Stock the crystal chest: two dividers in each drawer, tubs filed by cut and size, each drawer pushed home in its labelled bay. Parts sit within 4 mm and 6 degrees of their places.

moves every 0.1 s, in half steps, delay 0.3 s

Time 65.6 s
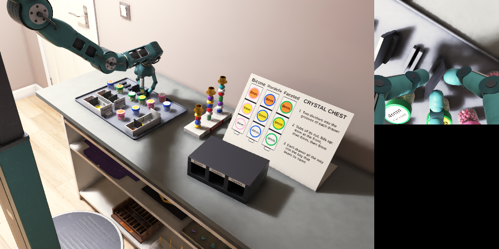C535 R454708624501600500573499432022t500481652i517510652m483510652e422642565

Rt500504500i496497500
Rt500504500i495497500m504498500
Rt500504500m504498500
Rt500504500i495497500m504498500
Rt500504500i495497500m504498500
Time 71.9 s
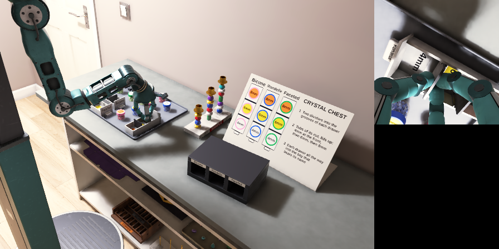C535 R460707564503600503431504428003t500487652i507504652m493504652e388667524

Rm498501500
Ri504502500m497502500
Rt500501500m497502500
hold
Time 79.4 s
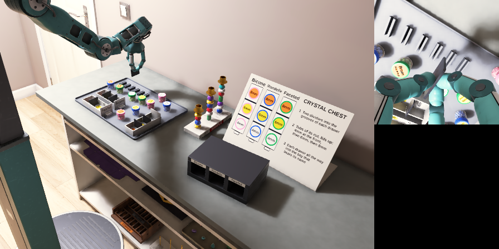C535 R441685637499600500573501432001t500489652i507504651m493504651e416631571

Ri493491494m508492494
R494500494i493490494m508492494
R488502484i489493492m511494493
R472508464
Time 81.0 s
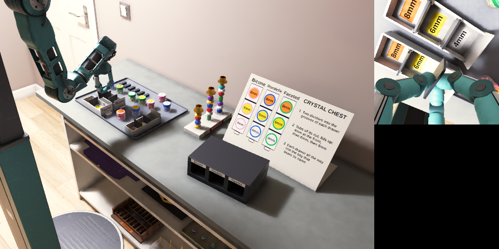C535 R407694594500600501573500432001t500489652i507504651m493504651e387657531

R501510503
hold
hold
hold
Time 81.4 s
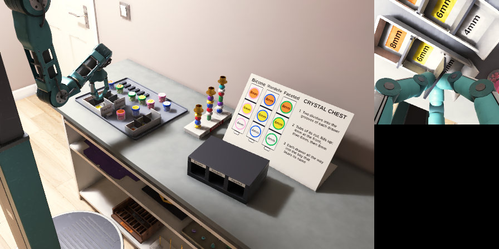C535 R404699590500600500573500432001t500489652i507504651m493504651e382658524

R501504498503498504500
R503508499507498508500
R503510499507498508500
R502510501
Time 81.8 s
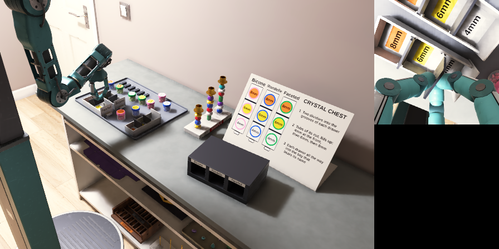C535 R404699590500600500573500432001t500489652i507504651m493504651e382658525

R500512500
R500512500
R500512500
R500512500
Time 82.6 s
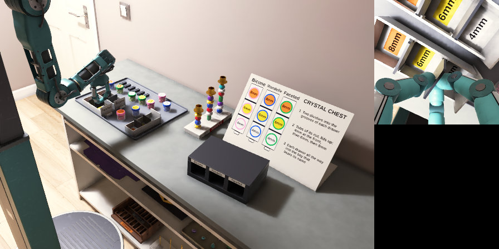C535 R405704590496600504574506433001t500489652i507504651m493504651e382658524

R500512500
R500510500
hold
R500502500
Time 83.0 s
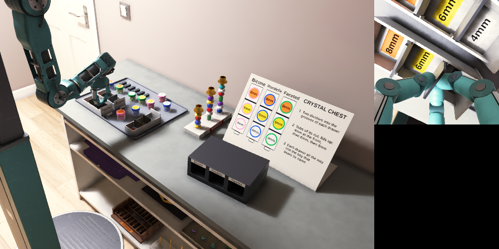C535 R404706590495600504574507433001t500489652i507504651m494504651e382658523

hold
hold
Rt500507497i493496496m506496496
Rt500501499i499499499m501499499
Rt500499500i501500500m499500500
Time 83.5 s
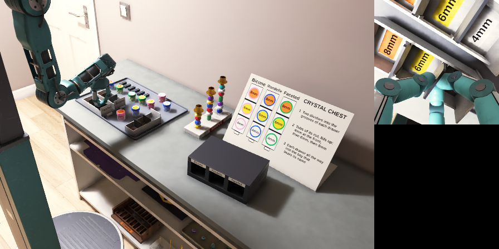C535 R405707590495600504574507433001t500489652i507504651m494504651e382658523

Rt500499500i501501500m499501500
Rt500499500i502501500m498501500
Rt500498500i502501500m498501500
Rt500498499m498501500
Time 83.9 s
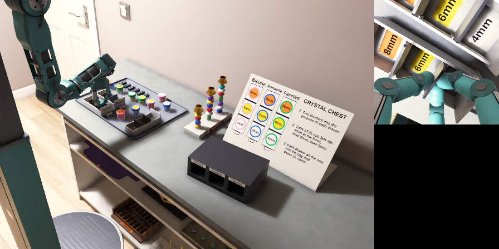C535 R405707590495600504574507433004t500487653i508504651m493504651e382658523

hold
R500496500
R500486500i502501500m498501501
R500470500i503501500m498501501
R500452500i503502501m497502501
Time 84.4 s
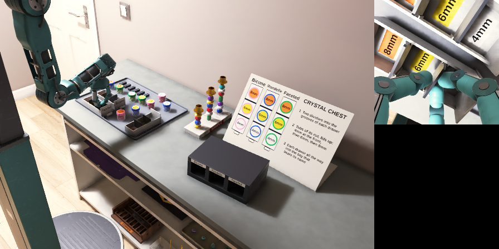C535 R405707590495600504574507433009t500485652i510506651m490506651e382658523

R500446500m498501501
R500456500
R500472500
R500486500
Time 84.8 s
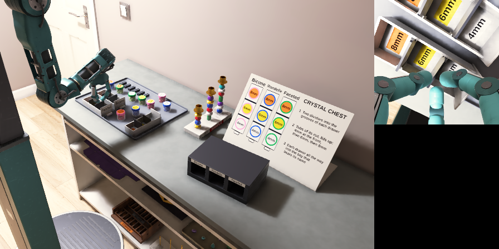C535 R404699590495600505574507433013t500485652i512507652m488507652e382658524

hold
hold
Rt500504501i497498500m497502500
hold
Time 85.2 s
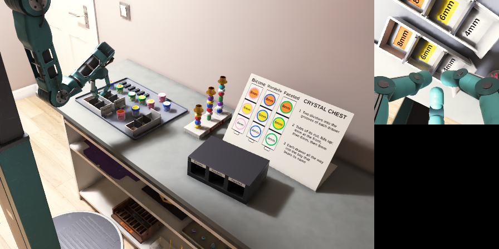C535 R404695590495600504574507433014t500485652i513507652m487507652e383657525

Rt500504500
Ri498499501m497502500
Rm497502500
Rt500501500i499499500m496502500
Rm496502500
Rm496503500
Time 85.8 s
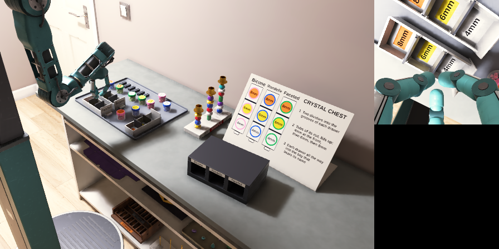C535 R404695590495600504574507433011t500489652i510506652m484509652e383657525

Rm495503501
Rm495503501
Rm495503501
Rm495503500
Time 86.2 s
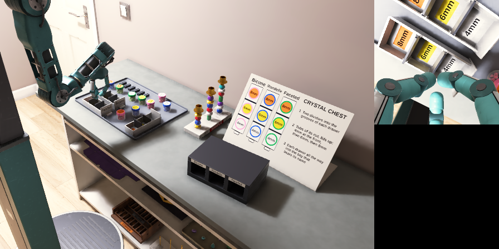C535 R404695590495600504574507433013t500490652i509505652m480512652e383657525

R502500501m487508500
R510500503499504502500m487508500
R521500507497510501500m486508500
R542502516498522499500m487507499
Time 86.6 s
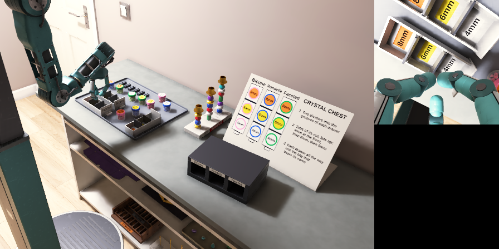C535 R404695590495600504574507433018t500490652i509505652m473515653e383657525

R563502523498532499500
R585504528497542501500
R602504534496550500500
R612504537496556498500
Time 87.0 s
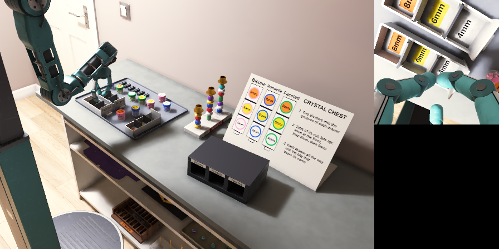C535 R409695592495600504568506427029t500490652i509505652m459524653e385657527

R618504539496558498500
R620504539496560498500
R620502539497560496500
R617504540497560496500
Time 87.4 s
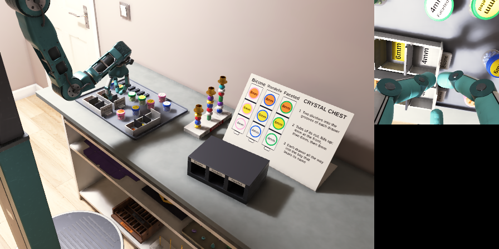C535 R429696599496600502540504408033t500490652i509505652m454527652e394655535

R618504539497558496500
R615504539497558496500
R610504536498554495500
R590510531498544495500
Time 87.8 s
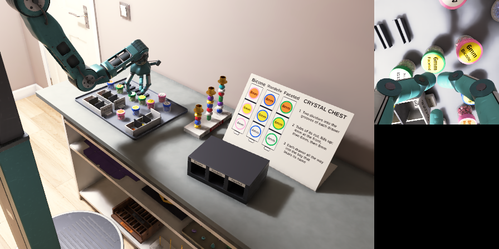C535 R454697607497600501498501400033t500490652i509505652m453527652e407650545

R566518522498534495500
R534524514
R511524506501506498500
R500516500
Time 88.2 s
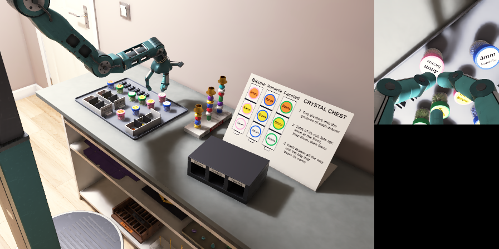C535 R478699614498600499458499409033t500490652i509505652m453527652e422637557

R498506499
hold
hold
R500508500501500498500
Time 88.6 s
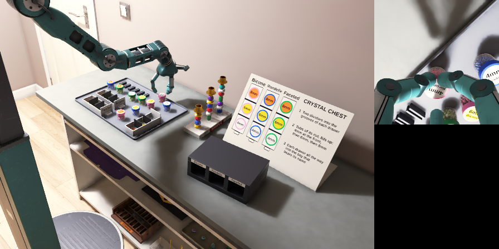C535 R481703615499600499453499411033t500490652i509505652m453527652e423636558

R501516498
R498522499
R498522499
R496518500
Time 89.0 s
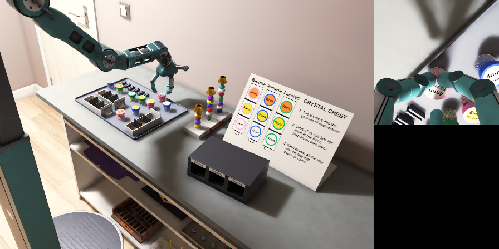C535 R481703616500600500454500411033t500490652i509505652m453527652e423636557

R496510500
hold
hold
hold
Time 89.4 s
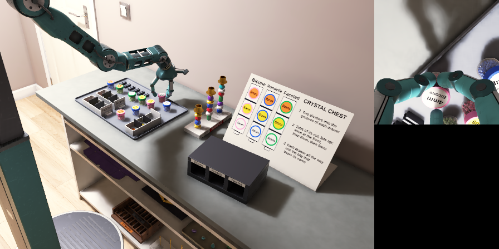C535 R480708615500600500454500411033t500490652i509505652m453527652e423636558

Rm510494500
hold
hold
hold
Rm505497500
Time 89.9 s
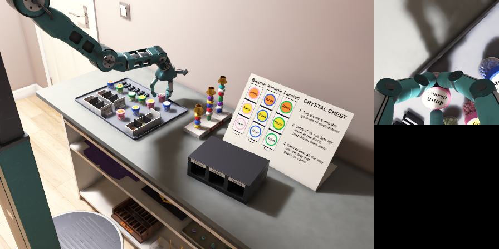C535 R480708615500600500454500411030t500490652i509505652m457525652e423636557

Rm507496500
Rm509495500
Rm510494499
Rm511494498
Ri499499500m511494497
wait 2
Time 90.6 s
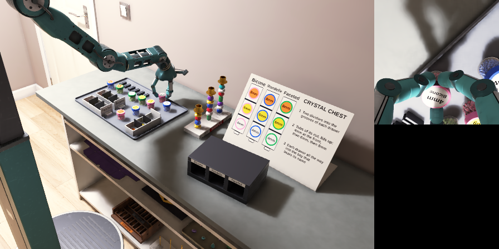C535 R480708615500600500454500411027t500489653i509505653m463522653e423636557

R500490500
R498476499
R497454501
R491438500500498500500
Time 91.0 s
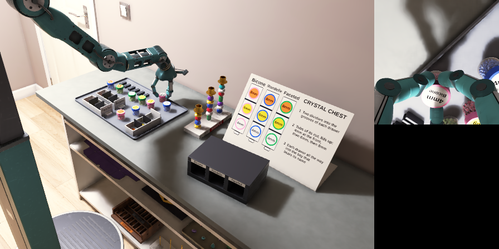C535 R480708615500600500454500411027t500488653i510506653m464521653e423636557

R458446493500482500500
R418466488500462500500
R390482484498450499500
R381488484497446501500
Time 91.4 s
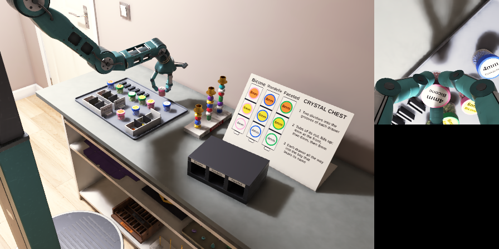C535 R477697615500600501458501409027t500488653i510506653m464521653e419640555

R378492482499444502500
R380494483499442502500
R383494485499444502500
R388496485499448502500
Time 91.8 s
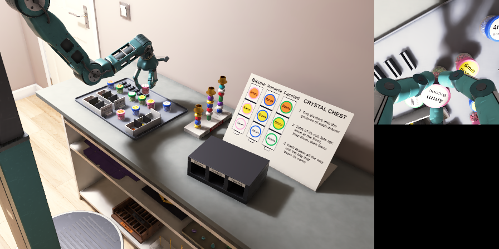C535 R456694612501600500488500401027t500488653i510506653m464521653e409647549

R403498486499456502500
R424502489498464504500
R455510494498478504500
R480518499499490502500
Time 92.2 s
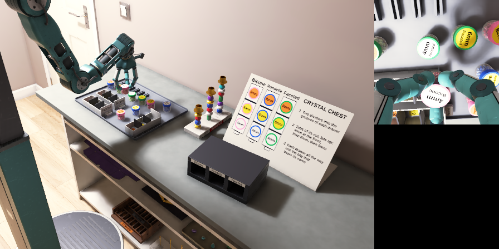C535 R433692608502600500526500403027t500488653i510506653m464521653e398653542

R496516500
hold
R500500500
hold
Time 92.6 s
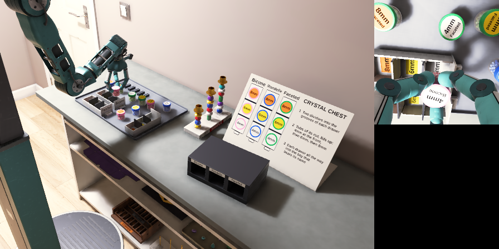C535 R424695607501600500539500408027t500488653i510506653m464521653e394654540

hold
R499508497
R500518496501498503500
R498530495
R499536497
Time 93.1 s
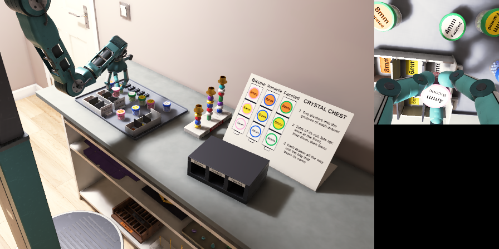C535 R424695607501600500539500408027t500488653i510506653m464521653e393654539

R498538499
R500534500
R500526500
R500516500
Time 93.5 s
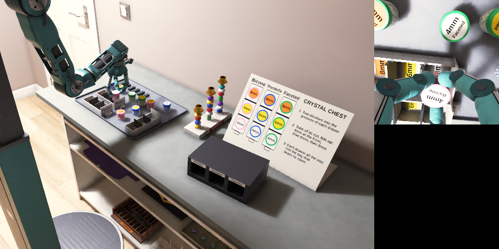C535 R424700606499600500540500408027t500488653i510506653m464521653e393655538

R500508500
hold
hold
hold
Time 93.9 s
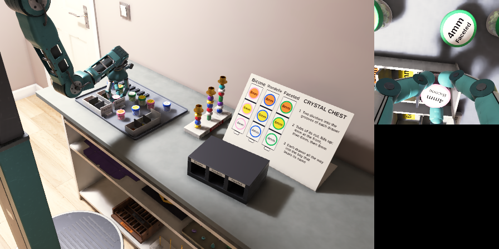C535 R424706607499600500540500408027t500488653i510506653m464521653e392655538

Rt500503499i498499499m486508500
Rt500505498i497498498m482510500
Rt500506498i496498497m481511500
Rt500501499i499499499m490506499
Rt500499500i501500500m502499499
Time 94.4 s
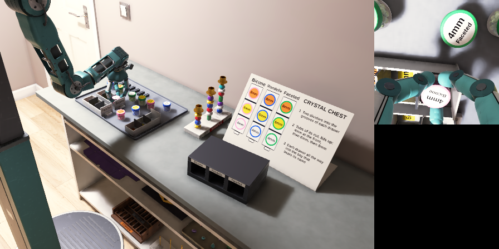C535 R424706607499600500540500408030t500489653i509505653m459524653e392655537

Rt500498501m507496500
Rm507496500
hold
hold
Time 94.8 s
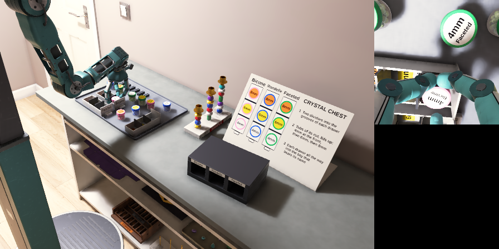C535 R424706606499600500540500408036t500491652i508505652m448530652e392655537

hold
R504488502
R507476504
R521462502500494500500
R541456499498488499500
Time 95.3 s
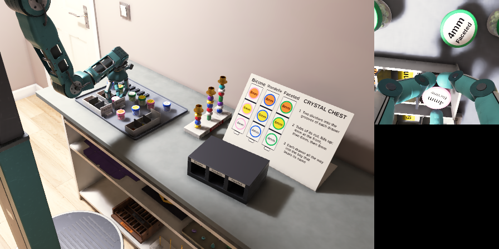C535 R424706607499600500540500408033t500490653i508505652m453527652e392655538

R577468496498476499500
R610488494500466500500
R627496491500462500500
R626498493500462500500
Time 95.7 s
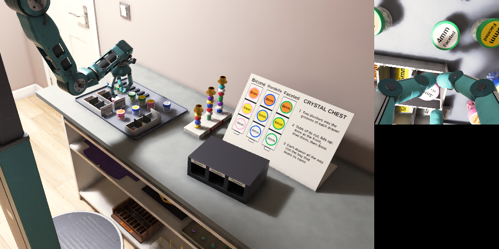C535 R430698607500600500545500411033t500490653i508505652m453527652e396654540

R606504493498468499500
R581512494499476497500
R543520496499486497500i500500501
R514524499
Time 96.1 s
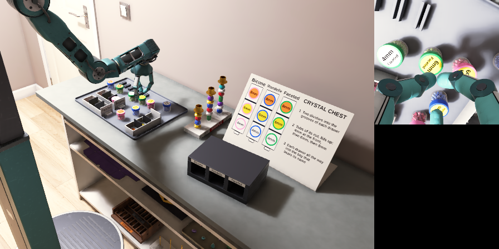C535 R456698605500600500567500426033t500490653i508505652m453527652e414645549

R500516500
R498506499500500500500
hold
hold
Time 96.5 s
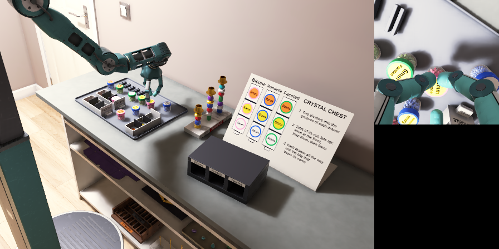C535 R464702604501600500573499432033t500490653i509505653m453527652e424638553

R499508502
R499516502502500501500
R500524500
R501528498
R499520497
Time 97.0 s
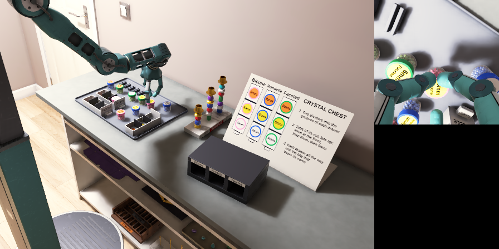C535 R464703605500600500574499432033t500490653i509505653m453527652e424638554

R498508495
hold
hold
hold
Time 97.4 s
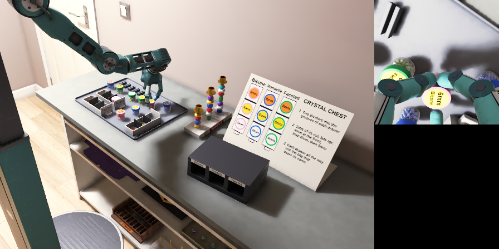C535 R464708604500600500574500432033t500490653i509505653m453527652e425637554

hold
R500502500m510494500
hold
R500500500
hold
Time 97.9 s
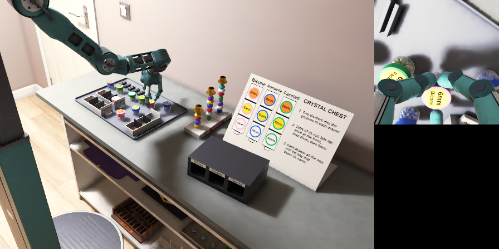C535 R463708604500600500574500432033t500490653i509505653m453527652e424638553

Rt500499500i500500499m505497500
Rt500499499m507496499
Ri501500498m509495499
Rm510494499
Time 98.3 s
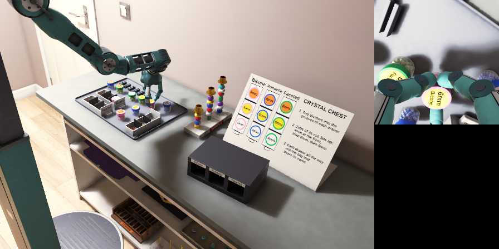C535 R463708604500600500574500432027t500490653i509505653m461523653e424638553

Rt500501499m510494498
Rt500502500i498499500m510494498
hold
hold
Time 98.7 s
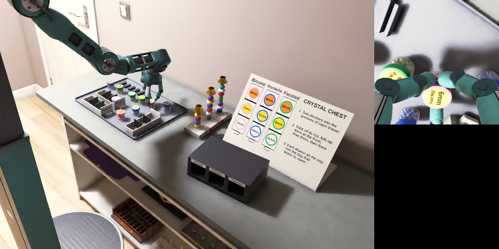C535 R463708604500600500574500432027t500489652i510506652m463521653e424638553

R500488500
R500472500
R497448501500502500500
R487432502500504500500
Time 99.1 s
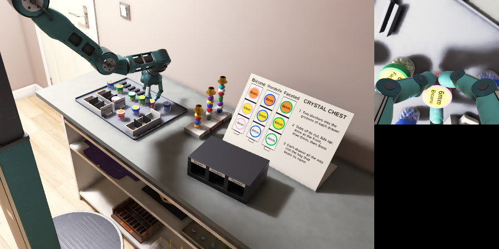C535 R463708604500600500574500432027t500489653i510506653m463521653e424638553

R450442512500516500500
R406464522499530502500
R378480528497538501500
R372488531499540502500
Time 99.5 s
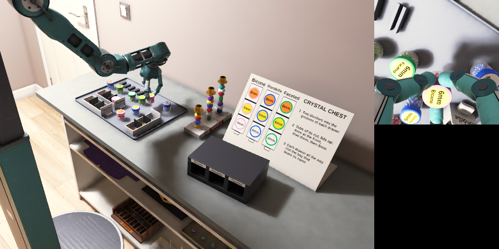C535 R462697604501600501572500430027t500489653i510506653m464521653e419641551

R375494530500540500500
R380496529500538500500
R396500524499532502500
R417506519501526503500
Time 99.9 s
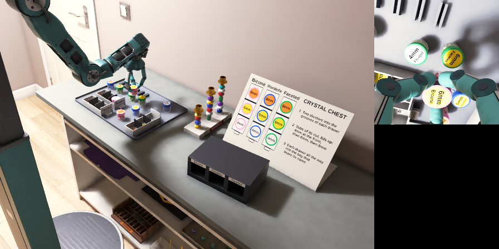C535 R441693609500600500554500416027t500489653i510506653m464521653e406649548

R450516512502516501500
R477522506500508500500
R493514501
R498506499
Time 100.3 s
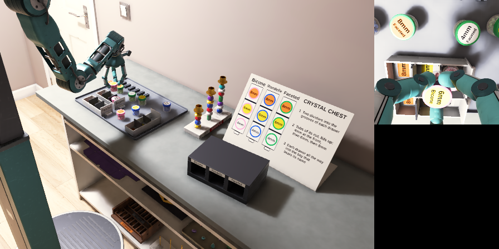C535 R417693615500600500531500405027t500489653i510506653m464521653e392654542

hold
hold
R500508500
R500518500
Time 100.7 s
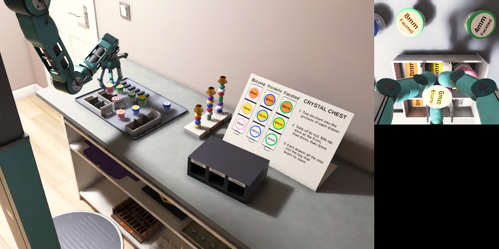C535 R416696615500600499529499404027t500489653i510506653m464521653e391654542

R500528500
R499534502502500501500
R499536502
R500532500
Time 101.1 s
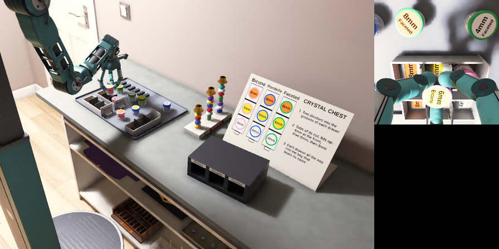C535 R416697615500600499529499404027t500489653i510506653m464521653e391654542

R500522500
R500514500
hold
hold
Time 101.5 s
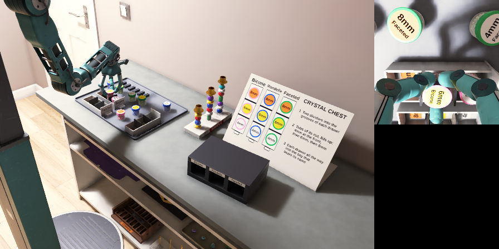C535 R415704615499600500529500404027t500489653i510506653m464521653e390655541

R500500500
hold
Rt500501500i498499500m490506500
Rt500502499i497498499m483510499
Ri496498499m481511499
Ri498499500m488507499
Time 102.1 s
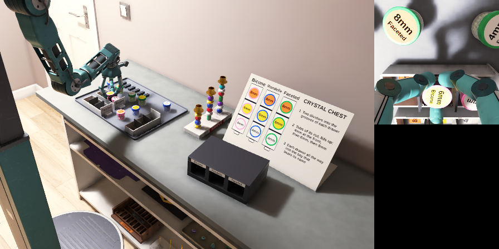C535 R416706615499600500529500404027t500489653i510506653m463521653e390655540

Rt500499500i501500500m501500500
Rm506496500
Rm507496500
hold
